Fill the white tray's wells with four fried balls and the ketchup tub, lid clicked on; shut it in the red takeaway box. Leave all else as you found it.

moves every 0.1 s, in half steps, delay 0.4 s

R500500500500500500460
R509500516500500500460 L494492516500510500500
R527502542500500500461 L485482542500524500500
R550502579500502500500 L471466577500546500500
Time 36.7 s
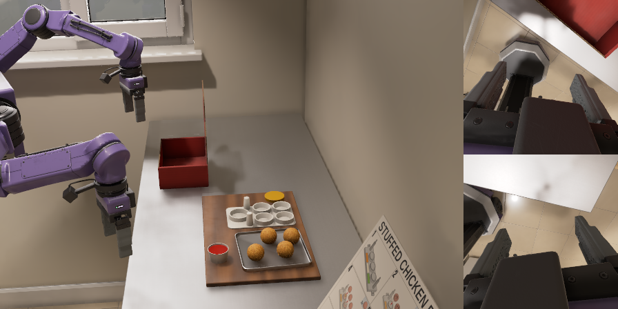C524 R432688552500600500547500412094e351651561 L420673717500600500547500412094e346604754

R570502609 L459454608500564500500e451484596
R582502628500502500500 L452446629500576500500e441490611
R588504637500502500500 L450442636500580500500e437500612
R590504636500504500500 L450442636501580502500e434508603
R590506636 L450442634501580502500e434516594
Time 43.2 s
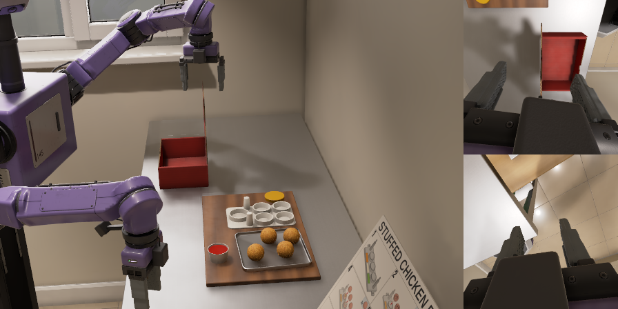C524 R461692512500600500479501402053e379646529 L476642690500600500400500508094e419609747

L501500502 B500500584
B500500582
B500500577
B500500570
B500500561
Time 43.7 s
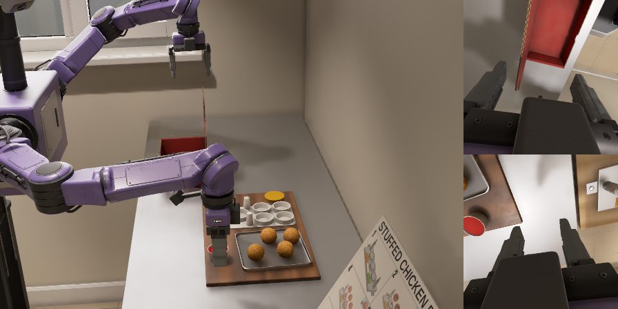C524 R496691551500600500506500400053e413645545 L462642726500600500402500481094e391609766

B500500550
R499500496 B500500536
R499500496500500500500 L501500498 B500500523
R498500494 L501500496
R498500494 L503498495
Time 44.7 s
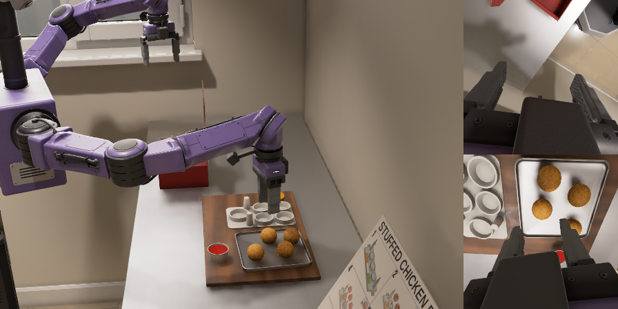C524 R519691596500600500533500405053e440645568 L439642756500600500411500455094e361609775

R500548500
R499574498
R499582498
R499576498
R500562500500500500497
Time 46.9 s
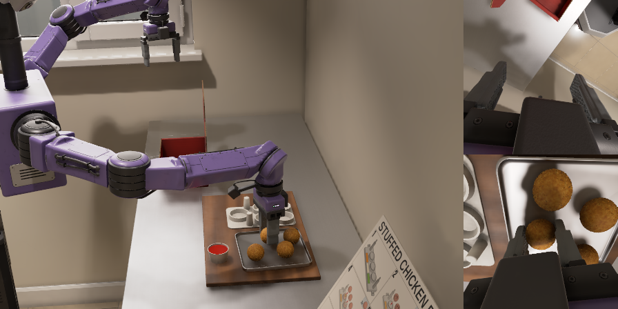C524 R519711596500600500533500405040e440651568 L440642756500600500411500455094e361609775

R541510653501500496500
R540514649503500495500
R535512625
R526508596500500494500
R514504556
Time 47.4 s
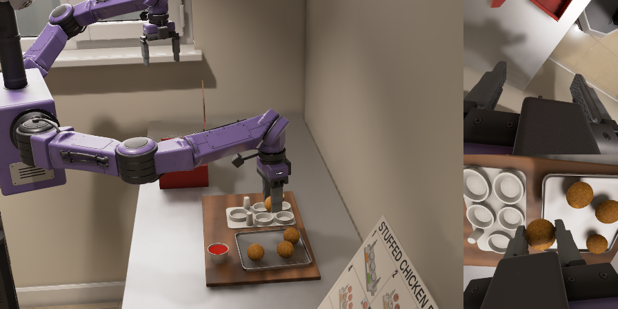C524 R524699617502600500533500405040e448648584 L439642756500600500411500455094e361609776

hold
hold
hold
hold
R500518500
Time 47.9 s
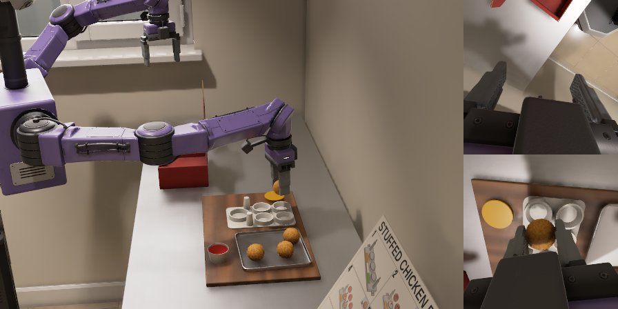C524 R530701640505600501532499405040e452647602 L440642756500600500411500455094e361609775

R499536498
R499548498
R501546498
R501542498e499526502
R500538500
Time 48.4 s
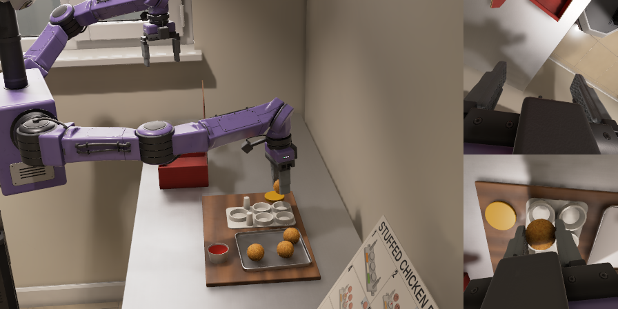C524 R530702639505600501532500405040e452649601 L440642756500600500411500455094e361609775

R498524501
R500512500500500500513
hold
R500500500
hold
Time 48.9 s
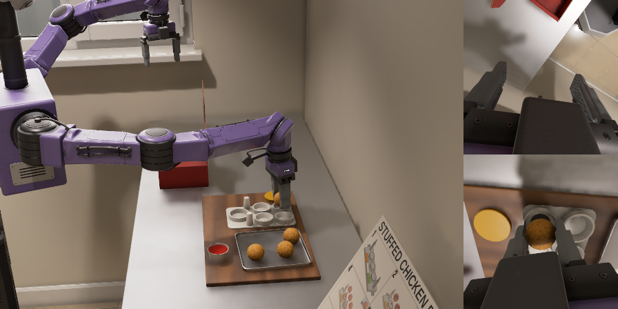C524 R530712639505600501532500405040e451653602 L440642756500600500411500455094e361609775

hold
hold
hold
hold
hold
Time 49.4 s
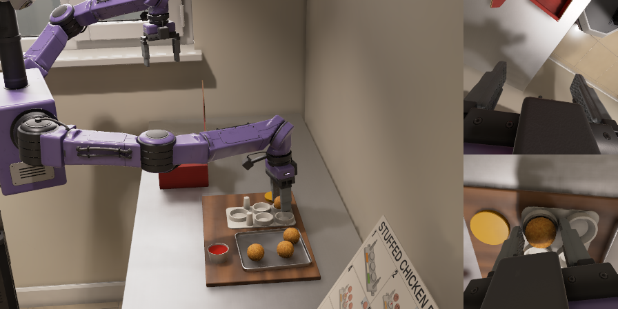C524 R530713639505600501532500405053e451653602 L440642756500600500411500455094e361609775

R500494500
R500470500
R500442494
R501420462
R504420422
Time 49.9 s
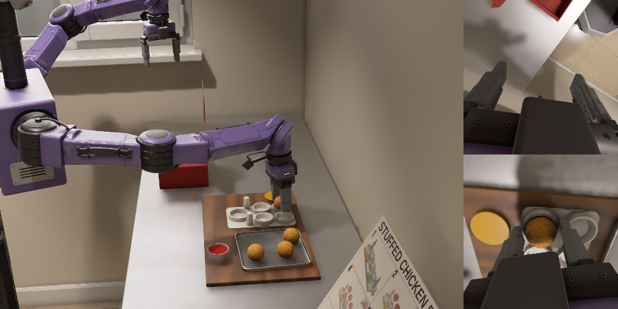C524 R530713639505600501532500405053e451653602 L440642756500600500411500455094e361609775

R508450379
R510484355e485500427 Le500502500
R511510345e482512432
R510516349
R509514374
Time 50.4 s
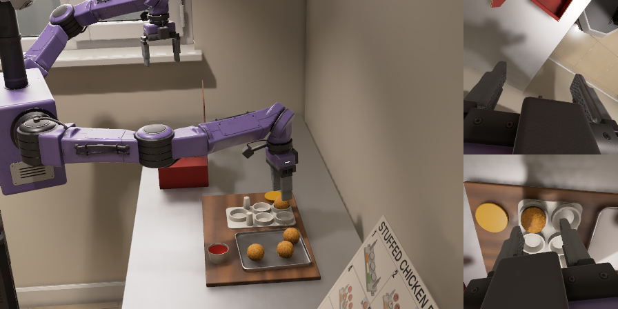C524 R530700631505600501532499405053e451647594 L439642756500600500411500455094e361609775

R505510405500500500500
R503504447
hold
R501500496
hold
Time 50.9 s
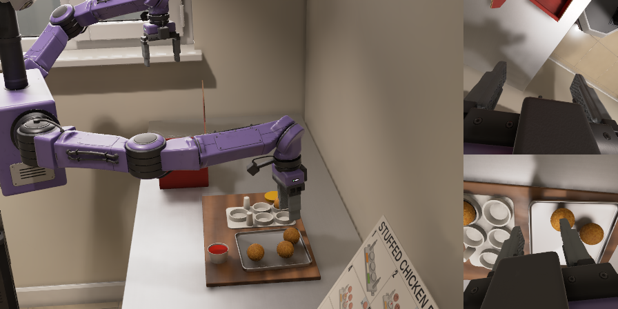C524 R533701600505600502532500405053e448648583 L440642756500600500411500455094e361609775

hold
R501516502
R501534502
R500548500
R500548500500502500497
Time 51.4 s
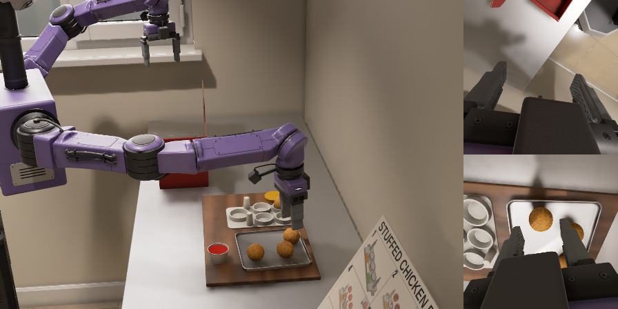C524 R533702595505600502532500405053e447648582 L440642756500600500411500455094e361609775

R500544500
R500538500
R498526501500500500497
hold
R500502500500500500497
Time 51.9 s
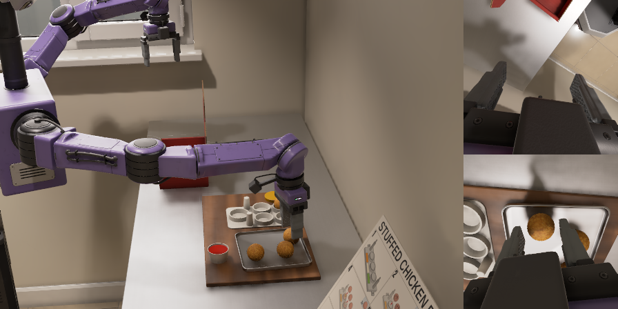C524 R533710595505600502532500405050e448652583 L440642756500600500411500455094e361609775

hold
R500500500500500500497
hold
R500500500500500500497
hold
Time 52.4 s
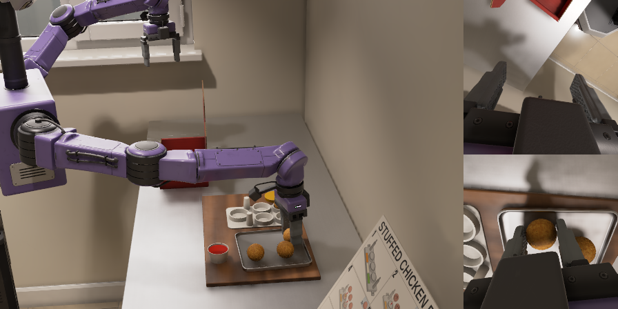C524 R533714595505600502532500405044e448653584 L440642756500600500411500455094e361609775

hold
hold
R498468501
R496436507e495484489
R484412538
R470416576499500502500
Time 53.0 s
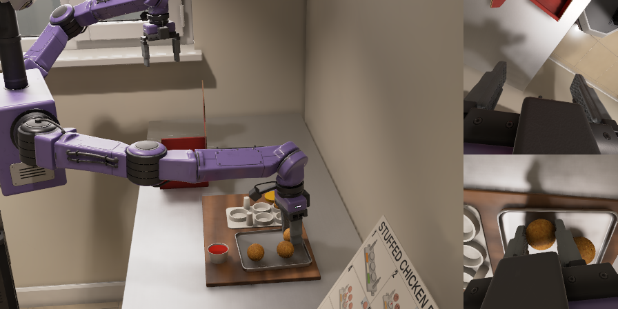C524 R533714595505600502532500405040e448653584 L440642756500600500411500455094e361609775

R455448615499498504500
R447480639497498505500
R440508651498500507500e508500519
R440514651e513504531
R448512628500500506500e513506536
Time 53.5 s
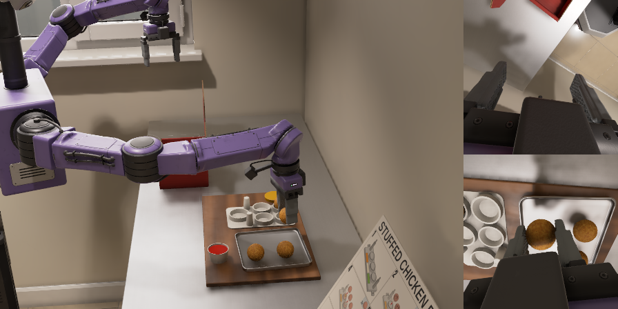C524 R529699606504600501532500405040e447648581 L439642756500600500411500455094e361609775

R460508599
R477506557
hold
hold
R499500498
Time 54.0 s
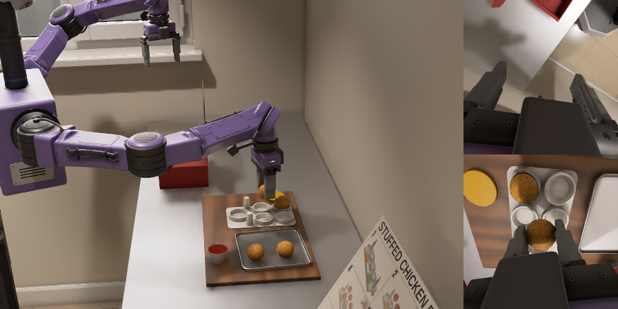C524 R517701635501600500532499405040e449648586 L440642756500600500411500455094e361609775

hold
R500502500
R500518500
R500536500
R499548498
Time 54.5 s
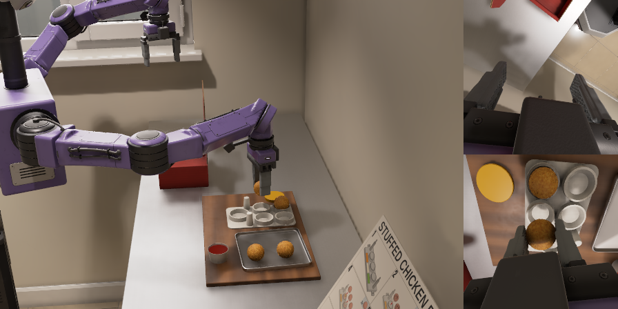C524 R516701638500600500532500405040e449648587 L440642756500600500411500455094e361609776

R500546500
R500542500
R498536501
R498524501
R498512501500500500513
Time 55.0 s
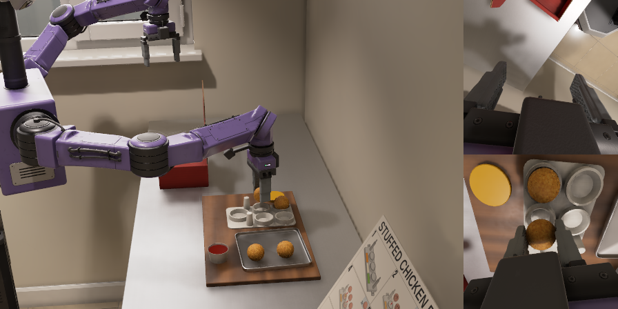C524 R516708638500600500532500405040e449650588 L440642756500600500411500455094e361609776

hold
R500500500
hold
hold
hold
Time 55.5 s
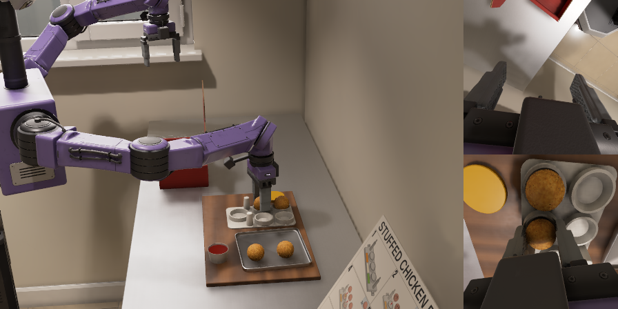C524 R516713638500600500532500405053e449652588 L440642756500600500411500455094e361609776

hold
hold
hold
R500468500e499496498
R502438493
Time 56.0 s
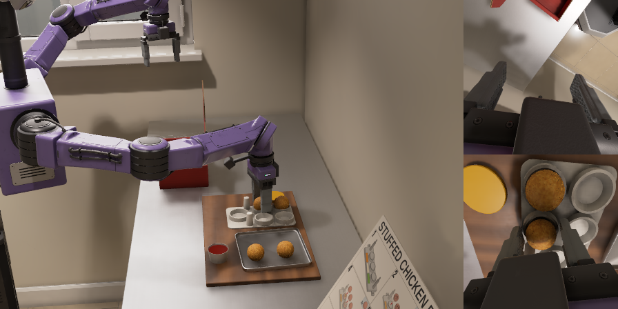C524 R516713638500600500532500405053e449652588 L440642756500600500411500455094e361609776

R507414460500498500500
R514418421500494500500
R523448379500490500500e483482449
R528482354500488500500e480500445
R531508343501488502500e481510451
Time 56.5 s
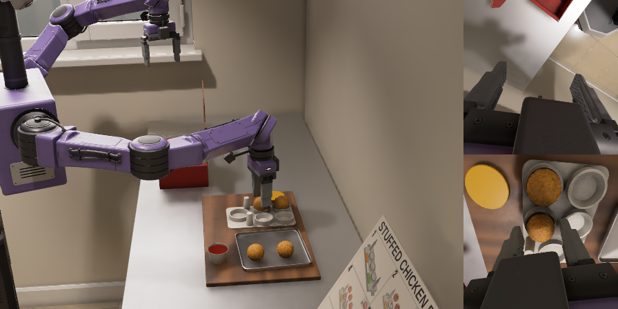C524 R516705637500600500532500405053e449649587 L440642756500600500411500455094e361609776

R532512340501488502500e482508461
R531512343500488500500e486506475
R530510347499490498500e494508487
R525508372498490499500
R519508401
